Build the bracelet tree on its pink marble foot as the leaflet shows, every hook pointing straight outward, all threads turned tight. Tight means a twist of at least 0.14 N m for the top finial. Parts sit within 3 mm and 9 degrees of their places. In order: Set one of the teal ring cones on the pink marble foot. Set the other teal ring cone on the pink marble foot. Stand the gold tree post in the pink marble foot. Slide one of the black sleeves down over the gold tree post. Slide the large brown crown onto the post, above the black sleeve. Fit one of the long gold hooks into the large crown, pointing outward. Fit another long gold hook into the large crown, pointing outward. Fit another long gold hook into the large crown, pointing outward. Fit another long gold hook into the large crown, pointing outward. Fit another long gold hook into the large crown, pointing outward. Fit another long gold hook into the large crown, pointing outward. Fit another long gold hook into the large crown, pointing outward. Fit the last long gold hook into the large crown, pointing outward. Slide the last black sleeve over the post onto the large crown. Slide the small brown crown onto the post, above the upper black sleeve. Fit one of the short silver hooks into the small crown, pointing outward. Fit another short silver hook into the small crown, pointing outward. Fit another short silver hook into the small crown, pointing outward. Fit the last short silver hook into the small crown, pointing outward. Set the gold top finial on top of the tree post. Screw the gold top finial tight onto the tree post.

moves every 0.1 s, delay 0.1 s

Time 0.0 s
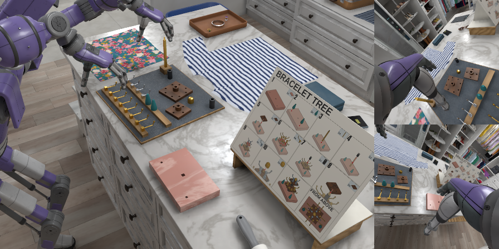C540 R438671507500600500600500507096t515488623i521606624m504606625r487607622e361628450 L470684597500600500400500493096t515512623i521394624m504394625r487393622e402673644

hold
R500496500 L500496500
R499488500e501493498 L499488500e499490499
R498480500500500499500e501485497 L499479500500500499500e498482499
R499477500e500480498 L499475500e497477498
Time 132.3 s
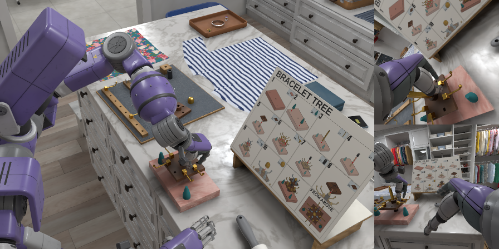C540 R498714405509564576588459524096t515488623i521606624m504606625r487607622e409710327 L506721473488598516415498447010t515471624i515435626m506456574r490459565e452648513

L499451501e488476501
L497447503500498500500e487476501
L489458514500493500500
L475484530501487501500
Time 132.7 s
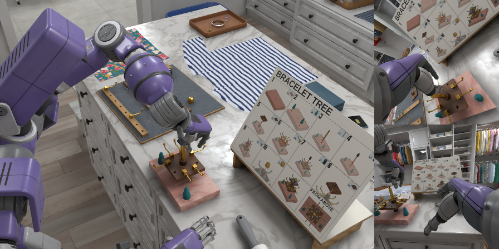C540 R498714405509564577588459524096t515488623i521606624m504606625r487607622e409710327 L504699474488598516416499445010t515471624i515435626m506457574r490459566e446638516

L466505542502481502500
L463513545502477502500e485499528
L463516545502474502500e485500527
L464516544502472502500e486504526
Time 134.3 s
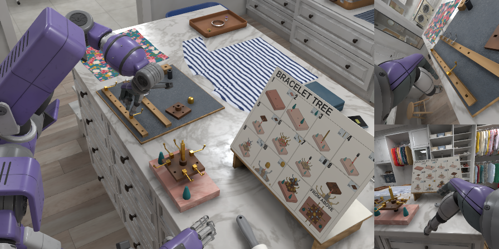C540 R498714405509564577588459524096t515488623i521606624m504606625r487607622e409710327 L446728547472595483550499414010t515471624i515435626m506457574r490459566e407660565

L495510511501496500500
hold
L500500500500500500500
L501500500
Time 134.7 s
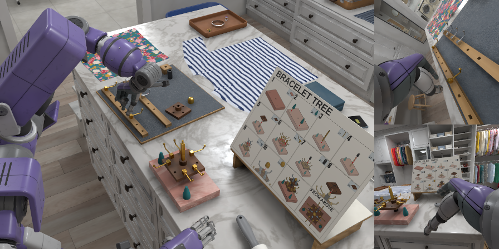C540 R498714405509564577588459524096t515488623i521606624m504606625r487607622e409710327 L443731551473595482555500417010t515471624i515435626m506457574r490459566e406662566

hold
hold
hold
L503504501
L506509503
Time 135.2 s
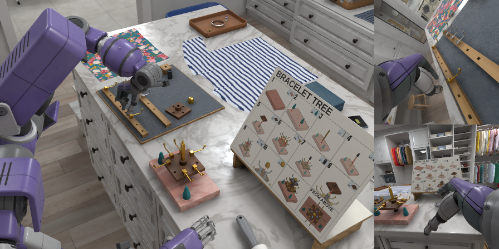C540 R498714405509564576588459524096t515488623i521606624m504606625r487607622e410710327 L444732552473595482555500417010t515471624i515435626m506457574r490459566e406662565

L507513504
L508513504501500500500
L506511503
L504508502
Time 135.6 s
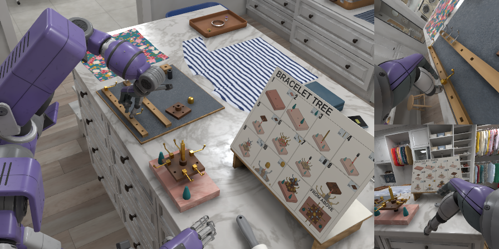C540 R498714405509564576588459524096t515488623i521606624m504606625r487607622e409710327 L447737553473595483555501417010t515471624i515435626m506457574r490459566e410663564

hold
L501501501
hold
hold
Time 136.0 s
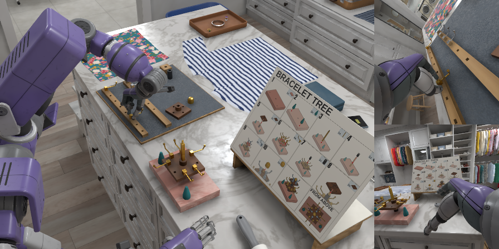C540 R498714405509564576588459524096t515488623i521606624m504606625r487607622e409710327 L448739554473595483555500417010t515471624i515435626m506457574r490459566e411664564

Lt500498501i500504500
Lt500496501i501506500
Lt500495500i501506500
Lt500494500i501506500
Lt500494500i500506500
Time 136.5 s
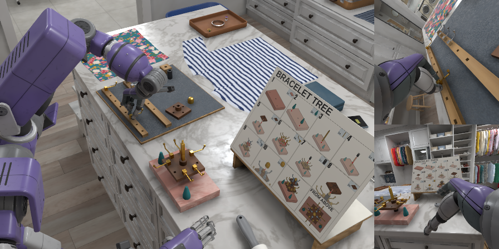C540 R498714405509564576588459524096t515488623i521606624m504606625r487607622e410710327 L448739554473595483555500417003t515467625i516441626m506456574r490459566e411664564

Lt500499499i500503499
Lt501495498i501507497m500500499
Lt501490497i502511496m500500497r500500497
L500499500t501487496i502512496
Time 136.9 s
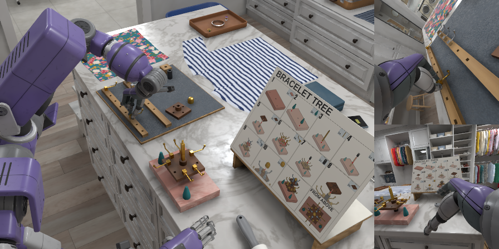C540 R498714405509564576588459524096t515488623i521606624m504606625r487607622e409710327 L448739554473595483555500417001t515466625i516443626m506456574r490459565e411664564

L500491499500502500500m500500497r500500497
L501480498500505500500m500500497r500500497
L504466493500514500500t501489496m500500497e494484499
L507456486500524499500m500500497r500500497
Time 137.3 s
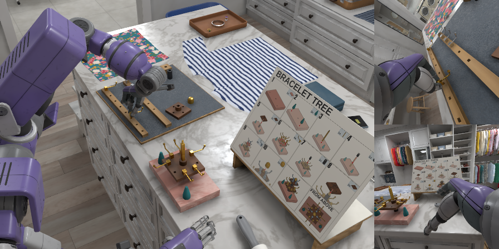C540 R498714405509564576588459524096t515488623i521606624m504606625r487607622e409710327 L448733553472595484550500414000t515464624i516443626m506456570r490459561e409660564

L511456477500531499500
L514460470500535499500m500500497r500499497
L516467466500536500500e509477489
L517473466500536500500m500500497r500499498e511478487
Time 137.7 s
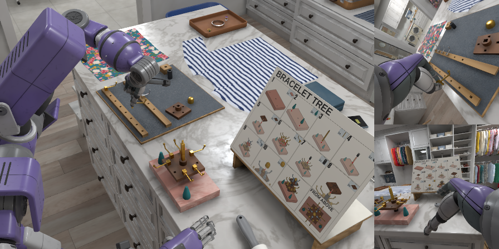C540 R498714405509564577588459524096t515488623i521606624m504606625r487607622e409710327 L453714543470595499504500400000t515465624i516443626m506456566r490459558e411651561

L517478466500535499500e509482489
L516482465499535499500m500499497r500499499e507485490
L516484464499536499500e506486490
L516486465499536499500
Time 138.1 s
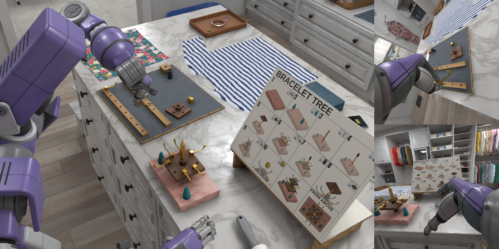C540 R498714405509564576588459524096t515488623i521606624m504606625r487607622e409710327 L460705528474595515452501412001t515465624i516443626m506455563r490458556e414644556

L517488465498536499500e505500498
L516491466498535500500e505505500
L516493466498536500500
L516495466498535499500e505509502
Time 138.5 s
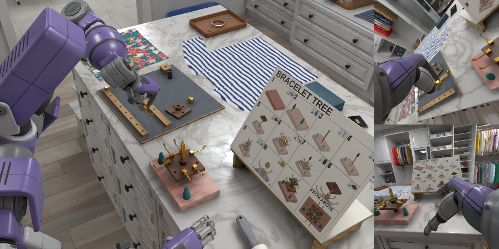C540 R498714405509564576588459524096t515488623i521606624m504606625r487607622e410710327 L468700513485596525413500450001t515465624i516443626m506455563r490457556e417644554

L517496465498535499500e507511502
L517498465498536500500e506508500
L517501465498535501500e506506500
L518503465498535500500e508507498
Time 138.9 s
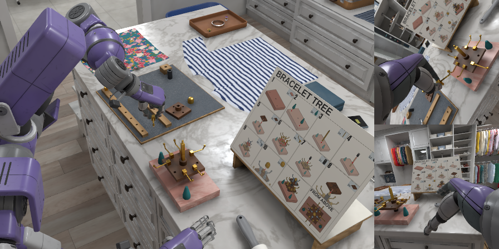C540 R498714405509564576588459524096t515488623i521606624m504606625r487607622e409710327 L475699498500596528400499502001t515465624i516443626m506455563r490457556e420647554

L519507463498536500500
L519511463498535501500
L520519463498535501500
L519527464498536501500e520518493
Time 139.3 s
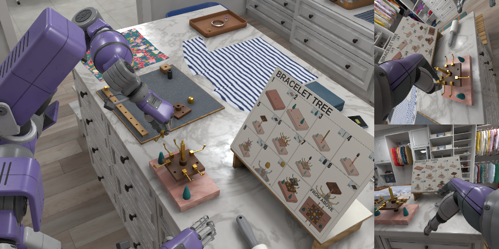C540 R498714405509564576588459524096t515488623i521606624m504606625r487607622e409710327 L483702481513596523416499554001t515465624i516443626m506455563r490457556e427652551

L515535473498532501500e517519494
L511539482498527500500
L506532491498517500500
L502522498499507501500
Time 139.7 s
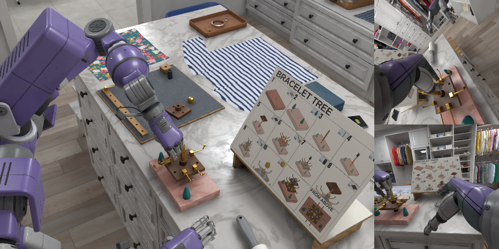C540 R498714405509564576588459524096t515488623i521606624m504606625r487607622e409710327 L489716470521597514447499585001t515465624i516443626m506455563r490457556e433660549

L500510501
hold
hold
L500500500500500500500
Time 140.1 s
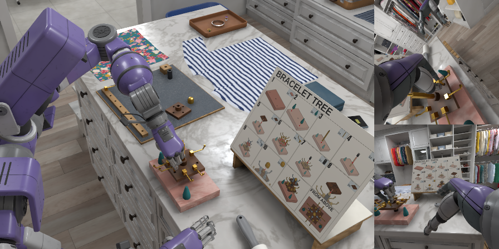C540 R498714405509564576588459524096t515488623i521606624m504606625r487607622e409710327 L489720469521597513450499587001t515465624i516443626m506455563r490457556e434661550

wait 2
L500501501498500500500
L501502501496500500500
L501503501496500500500
L501503501
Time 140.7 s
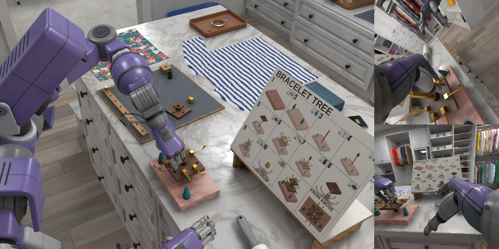C540 R498714405509564576588459524096t515488623i521606624m504606625r487607622e409710327 L490721470520597509450502587001t515465624i516443626m506455563r490457556e432663551

L501503500
L500503500
L500504500
L500504500500499500500
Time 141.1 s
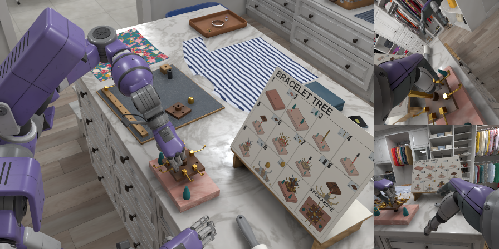C540 R498714405509564577588459524096t515488623i521606624m504606625r487607622e409710327 L490722470521598508450503587001t515465624i516443626m506455563r490457556e433664551

L500504499
L500505499500499500500
L500504500
L500502500
